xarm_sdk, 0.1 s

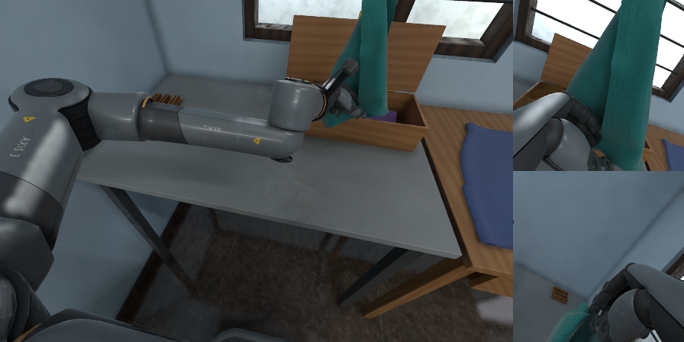R 655 -98 437, 13 42 -90, 27 86 44, 0, tips 17 43 121, 24 57 125, 6 55 123, -14 43 56. L 605 -118 219, 22 -83 -51, -96 -26 1, 22, tips 17 -27 123, 25 -66 125, 6 -66 125, -13 -41 67. Base. Head 12 49. Camera 127 16 508, 65 13 -75, 20 -98 0
right.set_servo_cartesian([655.4, -98.4, 437.2, 154.0, -0.4, 162.5])
right.set_gripper_position(0)
right.move_thumb(17.0, 42.9, 121.2)
right.move_index(24.4, 57.3, 124.6)
right.move_middle(5.6, 54.5, 122.9)
right.move_ring(-13.5, 42.6, 56.4)
left.set_servo_cartesian([605.4, -117.8, 218.5, 179.3, -59.4, -74.1])
left.set_gripper_position(197)
left.move_thumb(17.0, -27.2, 123.5)
left.move_index(25.2, -65.9, 124.8)
left.move_middle(5.6, -65.9, 124.6)
left.move_ring(-13.1, -40.6, 66.8)
base.move(0.0, 0.0, 0.0)
head.move(11.6, 48.7)

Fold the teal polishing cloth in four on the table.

right.set_servo_cartesian([655.3, -98.5, 437.3, 154.0, -0.4, 162.5])
right.set_gripper_position(4)
right.move_thumb(20.1, 62.4, 112.2)
right.move_index(23.5, 43.9, 119.3)
right.move_middle(5.6, 45.7, 118.3)
right.move_ring(-13.4, 42.3, 56.8)
left.set_servo_cartesian([602.4, -122.6, 219.4, 179.4, -59.4, -74.2])
left.set_gripper_position(105)
left.move_thumb(18.0, -36.2, 121.4)
left.move_index(25.2, -60.9, 123.8)
left.move_middle(5.6, -61.9, 123.6)
left.move_ring(-13.1, -40.6, 63.8)
head.move(11.6, 48.6)
